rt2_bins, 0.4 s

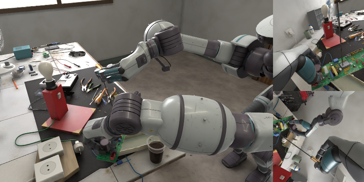R 979 -182 317, 64 -71 -29, 73 68 -4, 10, tips 21 40 153, 29 71 154, 6 69 154. L 1038 -83 94, -17 -16 -97, -73 68 2, 25, tips 20 -34 153, 31 -79 154, 5 -79 154. Camera 1165 380 603, -41 -74 -53, -86 50 -2

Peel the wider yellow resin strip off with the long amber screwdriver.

0 128 128 128 128 128 128 255 128 128 128 128 128 128 128 128 128 128 129 128 128 128 128 232 128 128 128 128 128 128 128 128 128
